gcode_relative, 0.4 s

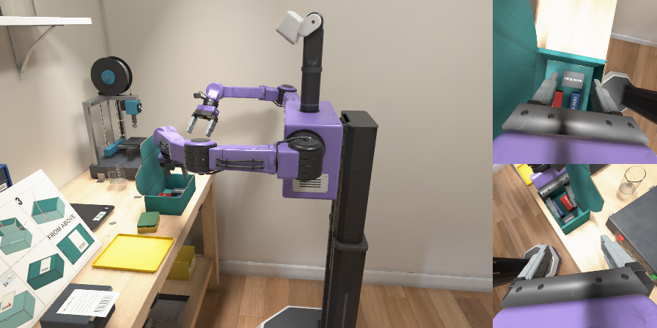R 506 -296 225, 28 60 -74, 91 -42 0, 94. L 559 -115 94, 0 -42 -91, -100 0 0, 63. Base. Camera 121 1158 670, 11 -92 -37, -99 -12 -1

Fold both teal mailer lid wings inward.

T1 G91 G1 X33.6 Y18.0 Z-1.0 A-3.6 B1.1 C6.7 S30.4
T2 G91 G1 X1.3 Y88.5 Z50.4 A-1.1 B0.2 C0.1 S63.0
